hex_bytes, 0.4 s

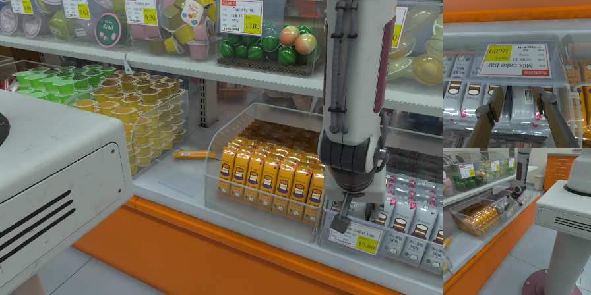R 291 451 558, 38 80 46, -90 21 38, 48. Camera 554, 0 48 88, 100 0 0

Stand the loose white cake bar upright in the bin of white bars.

7D17E171B800800800AB7
